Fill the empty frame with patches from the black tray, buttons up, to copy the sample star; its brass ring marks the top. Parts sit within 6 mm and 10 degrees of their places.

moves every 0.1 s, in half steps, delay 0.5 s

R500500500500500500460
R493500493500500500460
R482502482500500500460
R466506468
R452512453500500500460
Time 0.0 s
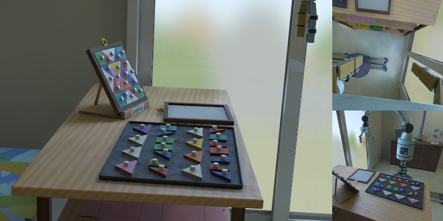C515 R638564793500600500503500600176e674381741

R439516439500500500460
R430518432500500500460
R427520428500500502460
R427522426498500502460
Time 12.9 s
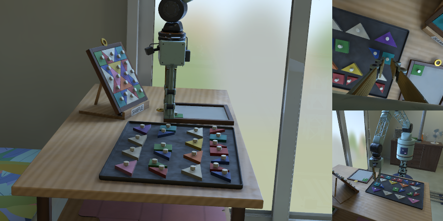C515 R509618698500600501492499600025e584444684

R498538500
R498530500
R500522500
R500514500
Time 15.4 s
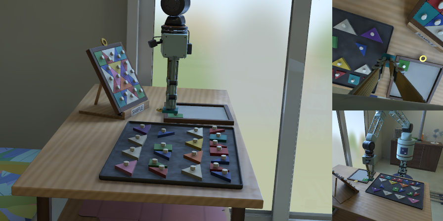C515 R510615722500600499491501600014e588444700

R510502610
R508504604502498502500
R506508592
R506512574504498502500
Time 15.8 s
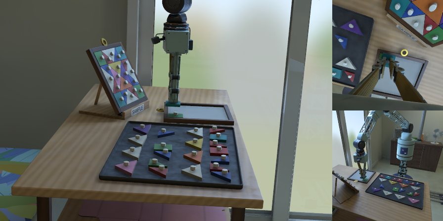C515 R512615746500600499489501599014e591448715

R504516556
R502514536
R501512522502500500500
R501508508
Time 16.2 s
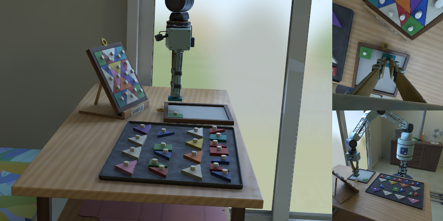C515 R514615769500600498487502599014e594454728

R500502502
hold
hold
R500512498
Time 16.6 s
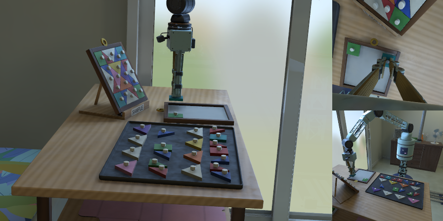C515 R515618778500600499487501599014e595459733

R500522498
R498528500
R498524500
R498520502500498502500
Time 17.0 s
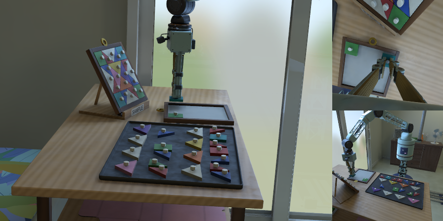C515 R515619778500600500487500599014e595459733

R498514502
R498506502
R498502500500500500511
hold
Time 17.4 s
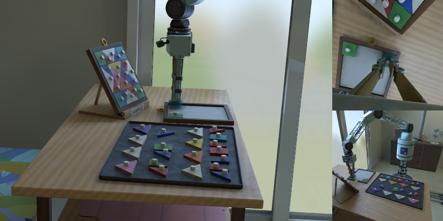C515 R515623778500600500487500599014e594463734

R500500500
hold
hold
hold
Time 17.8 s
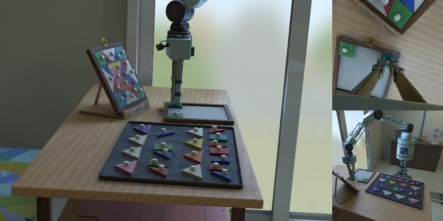C515 R514626778500600500486500599014e594465734

R500480500
R500462498
R500454484
R498466466
R495476442
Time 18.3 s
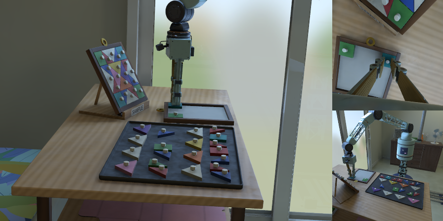C515 R514626778500600500486500599025e594465734

R495482422
R493492406
R492496398
R494500394
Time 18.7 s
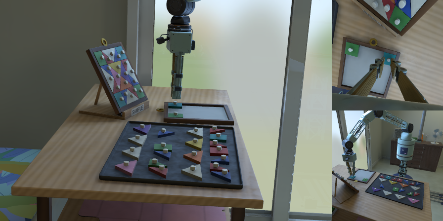C515 R514618775499600500486500599025e595457732

R494500394
R492500392
R492500392
R492500394
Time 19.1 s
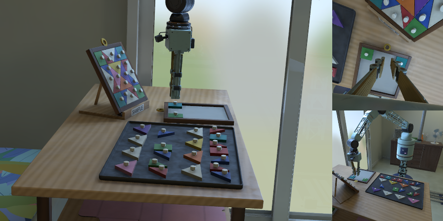C515 R513615756499600501486499599025e592450720

R494498396
R494500394
R494500392
R494500394
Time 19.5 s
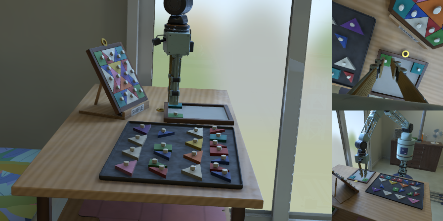C515 R511616733499600501486499599025e589445706

R492500394
R492500394
R492500394
R492498394
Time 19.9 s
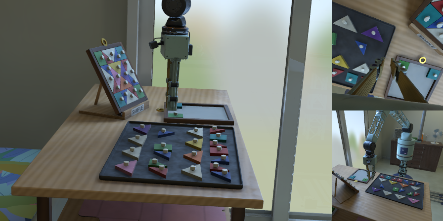C515 R510615710500600501486499599025e586442691

R492500394
R494500394
R494500396
R493502402
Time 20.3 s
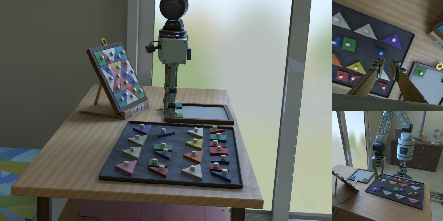C515 R508615687500600501486499599025e584441676

R494506412
R494510430
R496510448
R498510466
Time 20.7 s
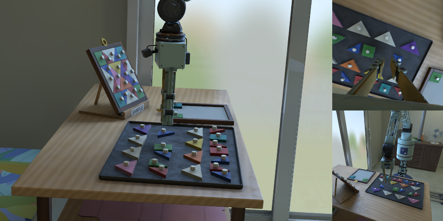C515 R507615664500600501486499599025e583440661

R500508480
R501504490
hold
R500500500
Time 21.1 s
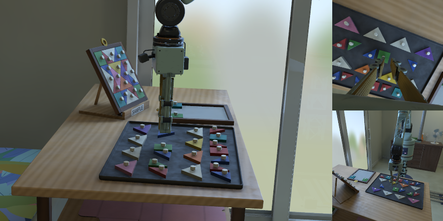C515 R506617648500600501486499599025e582442651

hold
R500504500
R500516500
R498530500
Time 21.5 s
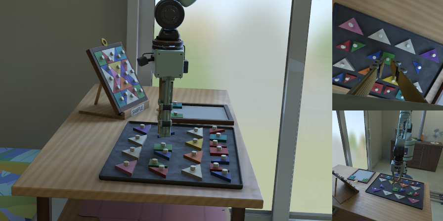C515 R506618645500600500486500599025e582443650

R498536500
R500532500
R500522500
R500514500
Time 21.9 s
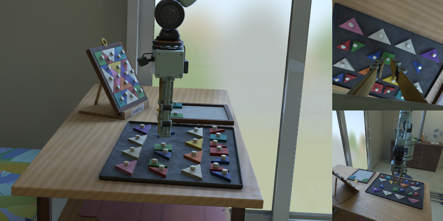C515 R506619645500600500486500599025e581444650

hold
R500502500
hold
R500500500500500500485
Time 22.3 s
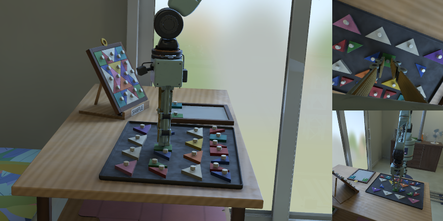C515 R505626645500600500486500599025e579450650

hold
hold
hold
hold
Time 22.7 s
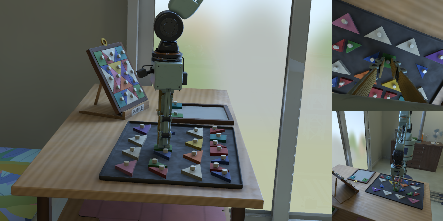C515 R505627645500600500486500599025e579450650

R500500500500500500495
hold
hold
R500478500
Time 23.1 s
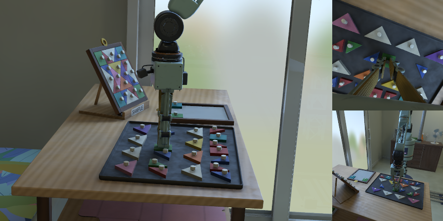C515 R505627645500600500486500599014e579450650

R500456504
R506446515
R512460531
R520472552
R526480571
R532490587
R535496595
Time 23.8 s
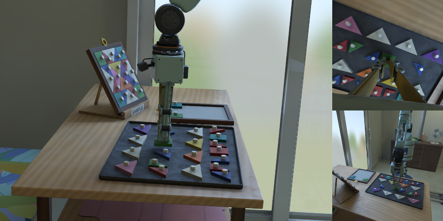C515 R506619647499600500486500599014e582444651

R537500598
R537500598
R537500598
R537500598
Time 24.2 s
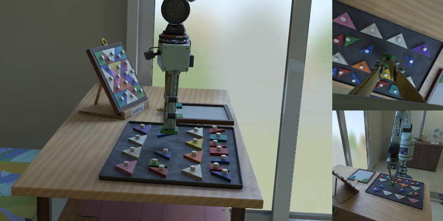C515 R511615661499600499486500599014e584437660

R537500598
R537500596
R537500596
R537500598
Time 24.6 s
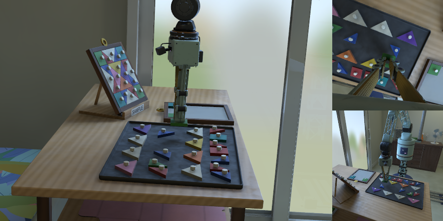C515 R519615682499600499486501599014e587434675

R535500599
R535500597
R537500598
R537500598
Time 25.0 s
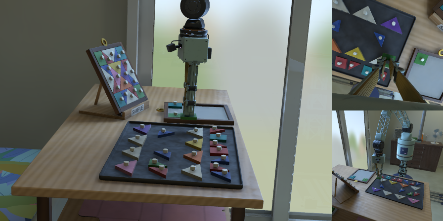C515 R527615703500600499486501599014e591432690

R537500596
R537500596
R537500598
R535500599502498500500
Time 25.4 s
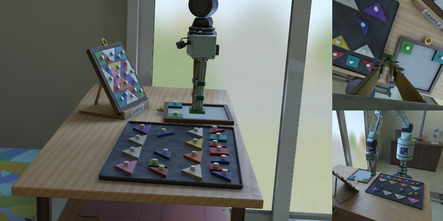C515 R535615724500600499486501599014e596431705

R535500599
R535500597
R534504589
R531508579
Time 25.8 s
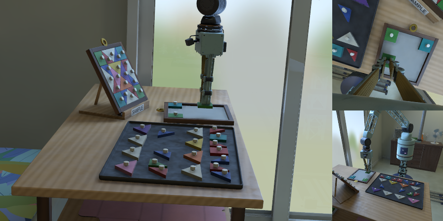C515 R543615746500600499486501599014e601431719

R523512564
R518516548
R512516531
R508512519504500500500
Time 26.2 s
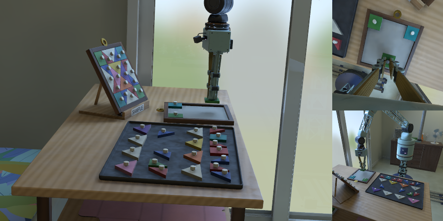C515 R551615766499600498485502599014e608433733

R503504508
hold
hold
R500512498
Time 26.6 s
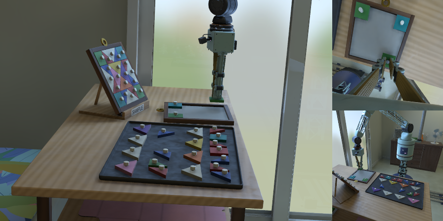C515 R555618777500600499485501599014e610436740

R500522500
R500528500
R502524500
R502518502
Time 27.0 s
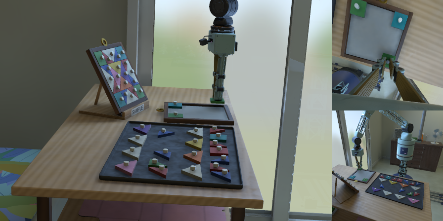C515 R555619778500600500485500599014e610436740

R502512504
R502506504
R500504502500500500511
hold
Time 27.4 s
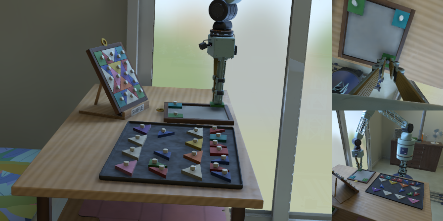C515 R556624778500600500485500599014e609440742

hold
hold
hold
hold
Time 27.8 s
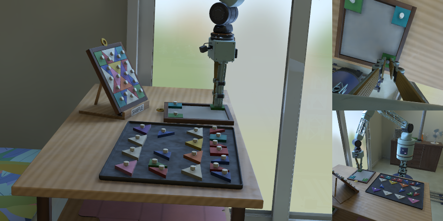C515 R556626779500600500485500599014e609442742

R500480500
R500462496
R500456484
R498464466
R495474440
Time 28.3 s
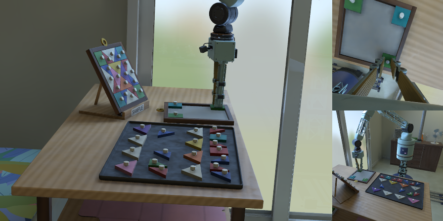C515 R556626779500600500485500599025e609442742

R495480420
R495494404
R494498396
R493500390
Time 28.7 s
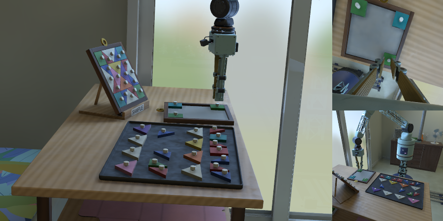C515 R556618775500600500485500599025e610435739

R491500390
R492500392
R494500392
R493500390
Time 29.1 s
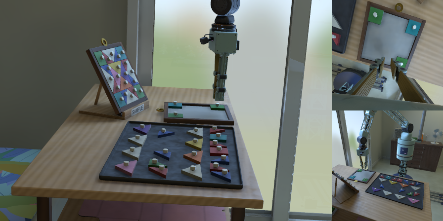C515 R555615756500600501485499599025e607428726

R491500390
R494500392
R494500392
R494500392
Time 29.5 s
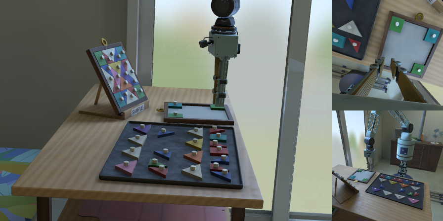C515 R553615732500600501485499599025e602425711

R492500392
R495504400
R494506412
R494508430
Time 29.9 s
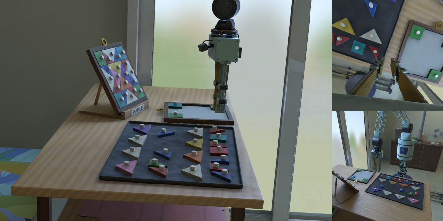C515 R551615708500600501485499599025e597423695

R496510446
R498510464
R498508480
R499504492
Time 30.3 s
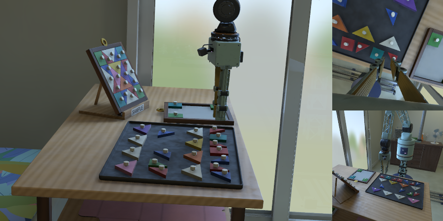C515 R550616687500600502485498599025e594422679

hold
hold
hold
R500516500
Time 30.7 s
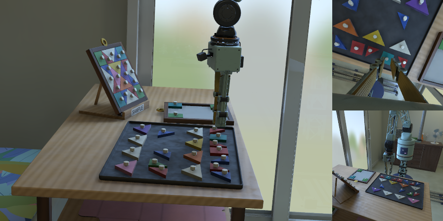C515 R549618678500600501485499599025e593424673

R500530500
R500538500
R500532500
R500522500
